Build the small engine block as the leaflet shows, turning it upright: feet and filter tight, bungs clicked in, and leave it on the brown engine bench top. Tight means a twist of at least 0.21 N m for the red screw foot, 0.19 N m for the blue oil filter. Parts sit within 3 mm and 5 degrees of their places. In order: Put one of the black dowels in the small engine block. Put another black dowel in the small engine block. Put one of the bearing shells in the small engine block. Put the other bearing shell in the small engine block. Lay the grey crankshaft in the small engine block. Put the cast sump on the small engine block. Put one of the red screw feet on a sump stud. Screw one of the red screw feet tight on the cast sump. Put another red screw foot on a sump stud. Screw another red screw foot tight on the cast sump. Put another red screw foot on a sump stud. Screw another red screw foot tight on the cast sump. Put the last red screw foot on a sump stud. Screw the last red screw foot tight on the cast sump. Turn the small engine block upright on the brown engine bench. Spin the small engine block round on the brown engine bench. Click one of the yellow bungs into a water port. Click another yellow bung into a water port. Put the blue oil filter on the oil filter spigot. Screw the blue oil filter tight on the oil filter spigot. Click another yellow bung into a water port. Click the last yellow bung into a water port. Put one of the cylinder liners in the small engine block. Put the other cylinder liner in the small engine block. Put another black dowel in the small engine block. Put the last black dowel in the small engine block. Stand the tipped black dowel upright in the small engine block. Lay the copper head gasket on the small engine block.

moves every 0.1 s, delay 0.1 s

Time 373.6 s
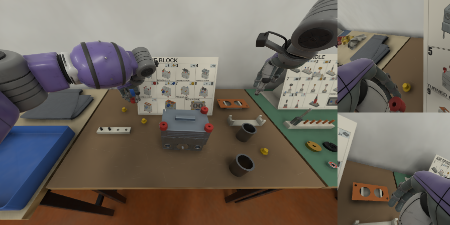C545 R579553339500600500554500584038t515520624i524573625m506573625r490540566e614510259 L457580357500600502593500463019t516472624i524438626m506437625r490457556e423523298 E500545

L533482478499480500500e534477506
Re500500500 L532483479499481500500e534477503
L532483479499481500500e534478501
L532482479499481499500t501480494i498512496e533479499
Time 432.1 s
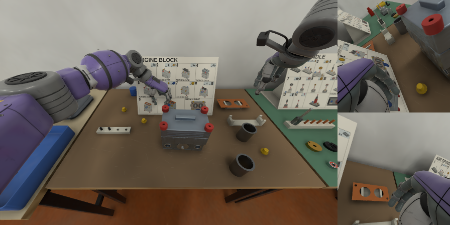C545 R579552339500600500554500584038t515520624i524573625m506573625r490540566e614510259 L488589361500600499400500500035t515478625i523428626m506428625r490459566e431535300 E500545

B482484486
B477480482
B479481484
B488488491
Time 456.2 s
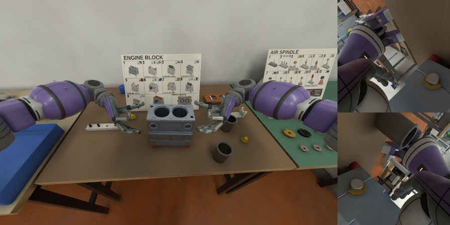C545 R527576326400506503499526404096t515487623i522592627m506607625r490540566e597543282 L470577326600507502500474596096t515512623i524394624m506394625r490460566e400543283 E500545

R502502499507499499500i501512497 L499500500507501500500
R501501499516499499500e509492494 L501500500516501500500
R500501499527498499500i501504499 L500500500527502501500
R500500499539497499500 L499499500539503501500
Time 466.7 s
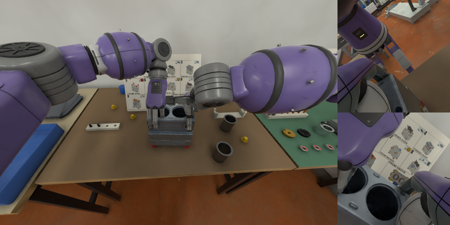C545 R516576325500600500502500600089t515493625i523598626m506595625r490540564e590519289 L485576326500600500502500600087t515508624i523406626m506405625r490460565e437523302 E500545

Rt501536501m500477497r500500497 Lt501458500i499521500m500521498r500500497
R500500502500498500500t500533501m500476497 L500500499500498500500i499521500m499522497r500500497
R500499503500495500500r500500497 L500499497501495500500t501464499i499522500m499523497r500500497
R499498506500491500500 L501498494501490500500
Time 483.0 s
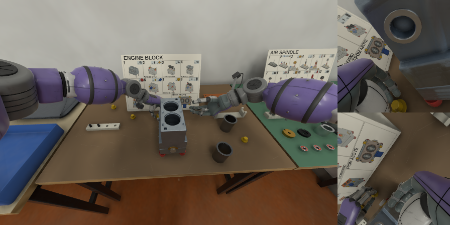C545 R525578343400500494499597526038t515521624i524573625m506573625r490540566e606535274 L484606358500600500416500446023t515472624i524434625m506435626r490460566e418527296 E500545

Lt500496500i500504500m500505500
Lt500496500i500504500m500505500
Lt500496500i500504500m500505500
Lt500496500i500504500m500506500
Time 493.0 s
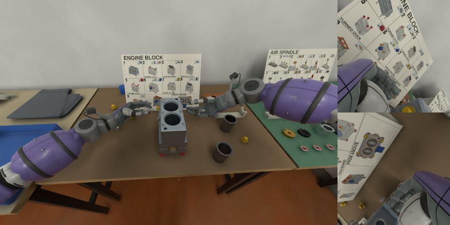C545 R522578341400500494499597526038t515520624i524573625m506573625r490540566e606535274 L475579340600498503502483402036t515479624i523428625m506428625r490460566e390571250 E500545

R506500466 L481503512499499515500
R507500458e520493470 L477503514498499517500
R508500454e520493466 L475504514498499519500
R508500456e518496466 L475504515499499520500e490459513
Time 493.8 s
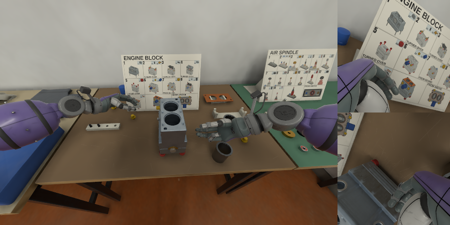C545 R527578311400500495499596526038t515520624i524573625m506573626r490540566e620532251 L456584352588547504513483402036t515479624i523428625m506428625r490460566e382545260 E500545

L477505516499499519500
L477505515499499520500
L477505515498499520500
L478505515498499519500
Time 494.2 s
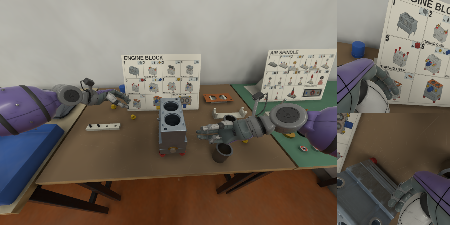C545 R527578310400500494499597526038t515520624i524573625m506573626r490540566e620532249 L446587358572570504519486403036t515479624i523428625m506428625r490460566e383539265 E500545

L478505516499499519500
L478505515499499519500e508490514
L478505516498499520500
L478506515498499519500
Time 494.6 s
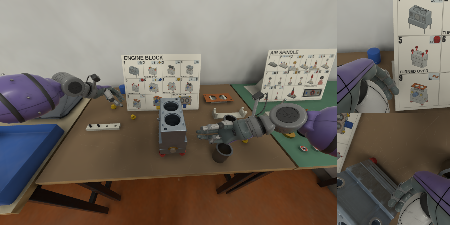C545 R527578310400500494499597526038t515520624i524573625m506573626r490540566e620532249 L435590365550587503524489404036t515479624i523428625m506428625r490460566e386536270 E500545

L478506516499499520500
L478507516499499520500
L479506515499499519500
L479507515499499519500
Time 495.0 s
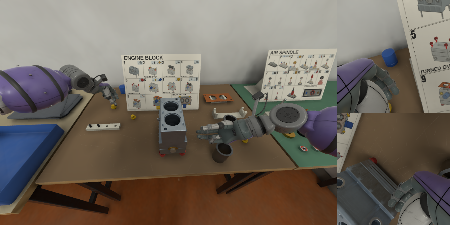C545 R527578310400500494499597526038t515520624i524573625m506573626r490540566e620532249 L423593372520598501528496404036t515479624i523428625m506428625r490460566e393534278 E500545

L481507513499499517500
L486504510499499513500
L492502506499499508500
L497501503
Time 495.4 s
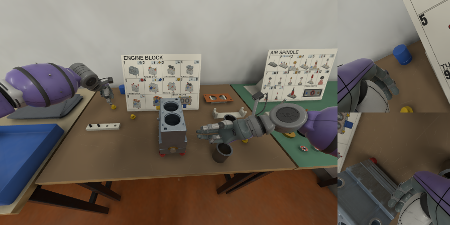C545 R527578310400500494499597526038t515520624i524573625m506573626r490540566e620532249 L417595376502600500530499405036t515479624i523428625m506428625r490460566e397533282 E500545

hold
hold
hold
L500503500
L500507500500500501500
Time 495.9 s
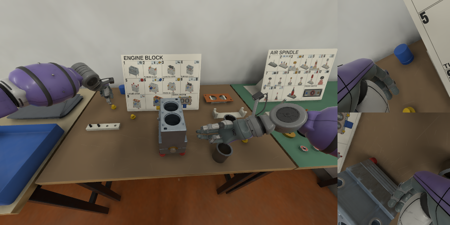C545 R527578310400500494499597526038t515520624i524573625m506573626r490540566e620532249 L416596377501600500530500405036t515479624i523428625m506428625r490460566e398534283 E500545

L500513500
L501518500e503504502
L500520500
L500517501501500500500
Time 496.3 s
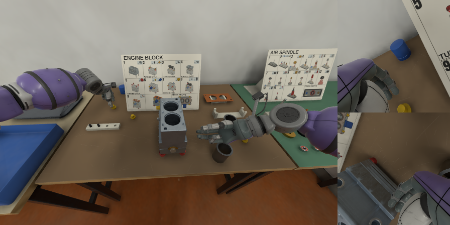C545 R527578310400500494499597526038t515520624i524573625m506573626r490540566e620531249 L416601377500600500530500405036t515479624i523428625m506428625r490460566e399535284 E500545

L500514500
L500508500
L500503500
hold
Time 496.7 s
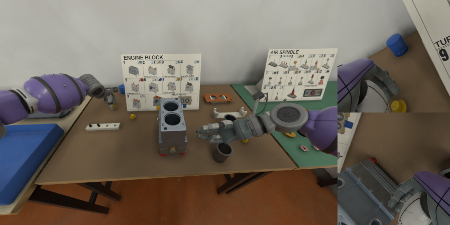C545 R527578310400500494499597526038t515520624i524573625m506573626r490540566e620532249 L416606377500600501530501405036t515479624i523428625m506428625r490460566e400537284 E500545

hold
Lt500495500i500503500m500505500
hold
Li500503500
Lt500496500i500503500m500505500
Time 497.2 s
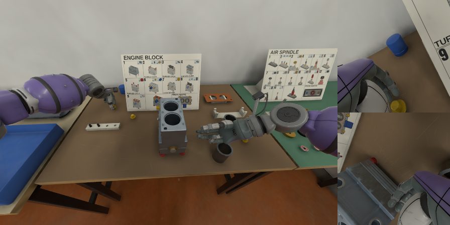C545 R527578310400500494499597526038t515520624i524573625m506573626r490540566e620532249 L416606377500600501530501405028t515474624i523430625m506432625r490460566e400538284 E500545

Lt500496500i500503500
Lt500496500i500503500m500505500
Lt500496500i500503500m500505500
Lt500496500i500503500m500505500
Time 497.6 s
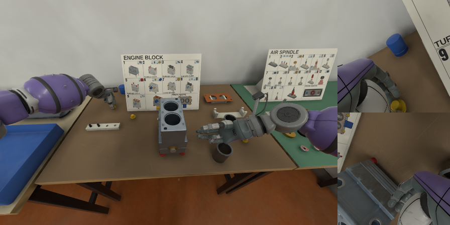C545 R527578310400500494499597526038t515520624i524573625m506573626r490540566e620532249 L416606377500600501530501405019t515470624i523434625m506438625r490460566e400537284 E500545

Lt500496500i500503500m500505500
Lt500496500i500503500m500505500
Lt500496500i500503501m500505500
Lt500501500i500503501m500499500
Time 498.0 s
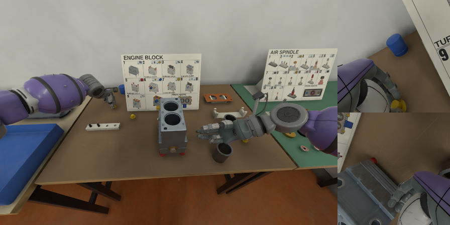C545 R527578310400500494499597526038t515520624i524573625m506573626r490540566e620532249 L416606377500600501530501405012t515467625i523438625m506442626r490460566e400537284 E500545

Li500504500m500499499
Li500506499
Li500506500
Li500503500
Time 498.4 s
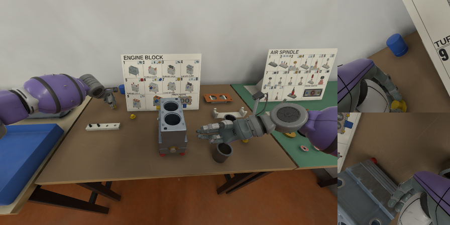C545 R527578310400500494499597526038t515520624i524573625m506573626r490540566e620532249 L416606377500600501530501405012t515469625i523442625m506441625r490460566e400537284 E500545

Lt501491498i500501499m500502499r500500499
Lt501486496i499503498m500504498r500500497
L500499500
L500497500i499507497m500505498r500500497
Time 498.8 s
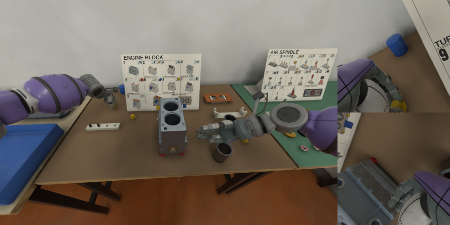C545 R527578310400500494499597526038t515520624i524573625m506573626r490540566e620532249 L416606377500600501530501405009t515465624i524441626m506442625r490460564e400537284 E500545

L500493500t501487496i499508497m500507498r500500497
L500489500t501486495i498509497m500508497
L500488500t502485495r500500497
L500491500m499507497r500499497
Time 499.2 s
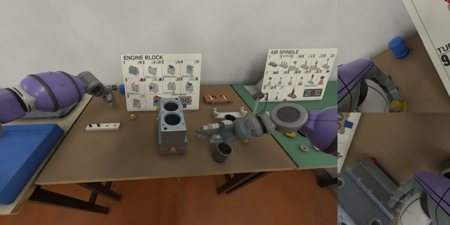C545 R527578310400500494499597526038t515520624i524573625m506573626r490540566e620532249 L416602377500600501530501405008t515465624i524442625m507443625r490460561e399536284 E500545

L500495500
Lr500499497
L500499500
hold
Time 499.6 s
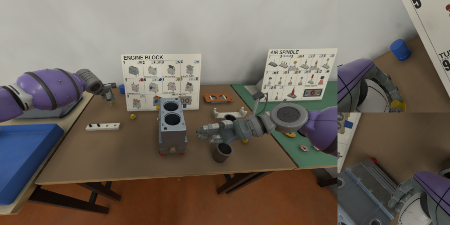C545 R527578310400500494499597526038t515520624i524573625m506573626r490540566e620532249 L416601377500600501530501405007t515465624i523442625m506443625r490459557e399535284 E500545

Lm500506497r500499499
R498500500 L501499498500500499500
R496500500 L504498494500500496500
R492500499 L510496488501500492500
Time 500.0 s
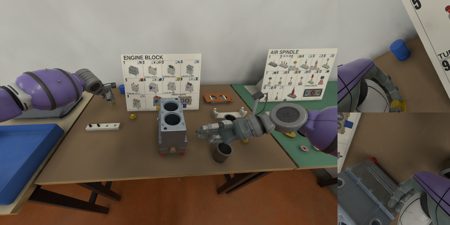C545 R527578310400500494499597526038t515520624i524573625m506573626r490540566e620532249 L417600376502600501530500405007t515465624i523442625m506443625r490458556e397535283 E500545

R487500499 L517494481501501487500
R483500499 L521492475501501484500
R482500499 L523492473501501482500t502483494i499510496m500507496r500499500e480498477
R485500499 L525492472501501481500t502481493i498511496m500508496e481499476
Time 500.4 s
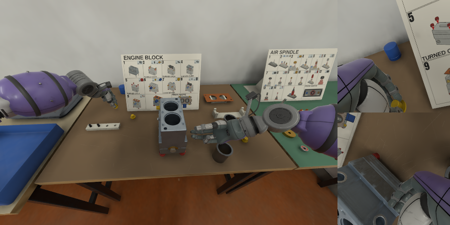C545 R520578309400500494499597526038t515520624i524573625m506573626r490540566e619532254 L426597366523597503529496404007t515465624i523442625m506443624r490458556e389535274 E500545

R490500499 L525492472502501481500t502479492i498512495m500509495e482499476
R494501500 L525492472502500481500m499509496
L525491471501500480500
L525492471501501480500i498511496
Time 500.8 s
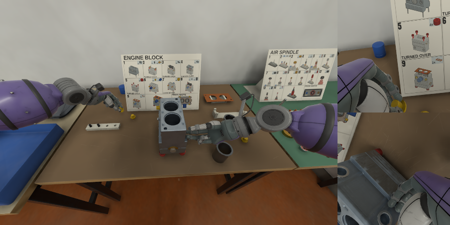C545 R517578309400500494499597526038t515520624i524573625m506573626r490540566e618532256 L436594356546589505527492404007t515465624i524443625m506443624r490457556e384535267 E500545

L524493472501501481500
L525493472501501481500
L525493472502501481500
L525493472502501481500
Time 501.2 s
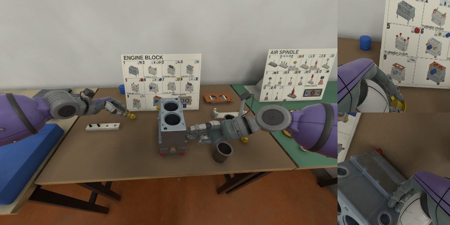C545 R517578309400500494499597526038t515520624i524573625m506573626r490540566e618532256 L449589342571570506522487403006t515464624i525443625m505444624r490457556e378537255 E500545

L525493472502501481500
L527493471501501481500
L526493472501501481500
L524494474502501482500t503483494i497510496m500507497
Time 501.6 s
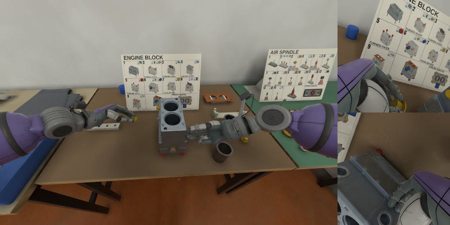C545 R517578309400500494499597526038t515520624i524573625m506573626r490540566e618532256 L461585330587548507517483403006t515464624i525443625m505444624r490457556e376539248 E500545

L522495477502501484500t503486495i497509496m500506497
L521496479501501486500t503484495i497510496m500507497
L520496479501501486500t502486495i498509496m500506497
L519496480501501486500t502486496i498509497
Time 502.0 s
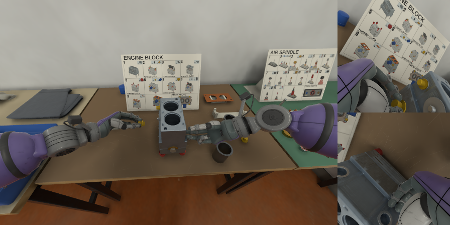C545 R517578309400500494499597526038t515520624i524573625m506573626r490540566e618532256 L470582321596528507512483402007t515465624i523442625m505444624r490457556e376548242 E500545

L519496479501501486500t502485495i498510496
L521495478501501485500t502486496i498509497
L522495478501500485500
L518496482501500487500
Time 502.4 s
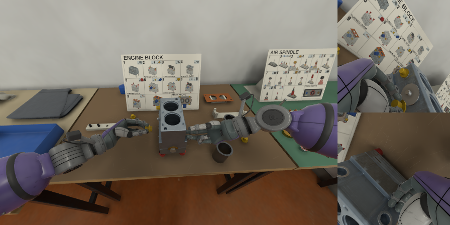C545 R517578309400500494499597526038t515520624i524573625m506573626r490540566e618532256 L478580313599510506507482402007t515465624i523442625m505444624r490457556e378558236 E500545

L511498488501500491500t502486495
L506499494
hold
hold
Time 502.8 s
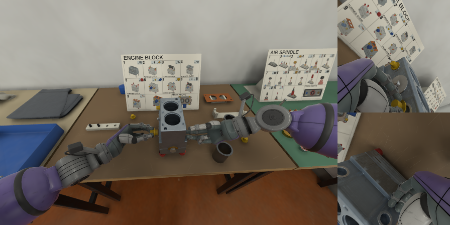C545 R517578309400500494499597526038t515520624i524573625m506573626r490540566e618532256 L482578308600499506506483402007t515465624i523442625m505444624r490457556e383568230 E500545

hold
R499499499 L503501500500500497500
L507501500500500495500
L509501501
R498500500 L509500501
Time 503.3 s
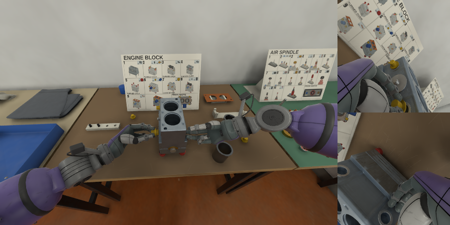C545 R517578309400500494499597526038t515520624i524573625m506573626r490540566e618532256 L484578308600495506505482402007t515465624i523442625m505444624r490457556e385571230 E500545

R496500500 L509500501
R495500499 L510500500t501484494i498511496
R494500499 L511500499t501482493i498512495m500507497
R494500499499500501500m500504501 L512500499t502479492
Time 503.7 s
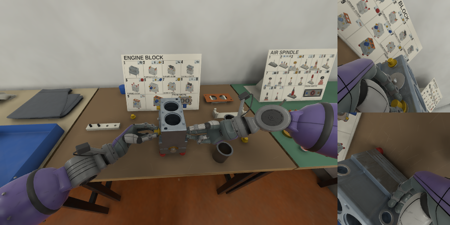C545 R516578309400501494499597526036t515520624i524573625m506570624r490540566e618532257 L486578309600495506505483402007t515465624i523442625m505444624r490457556e387574231 E500545

R493500499m500505501 L514500500t502478492i499510496m500508496
R492500499m500506502e498497506 L512500499
Rm500507502 L513500499
Rm500508502 L512500499
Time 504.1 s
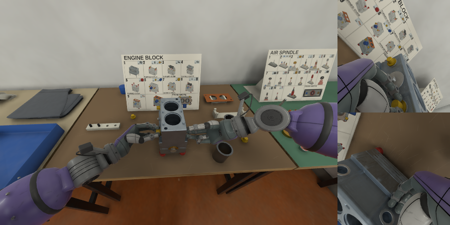C545 R516578309400501495499597526036t514521624i524573625m506570624r490540566e618531257 L487578309600495507506482402006t516466624i524443624m505446623r490457556e388575231 E500545

R495500499m500508503 L507499499
R498500499m500509503 L503499499
R499501499t501499501m500509503
Rm500509502
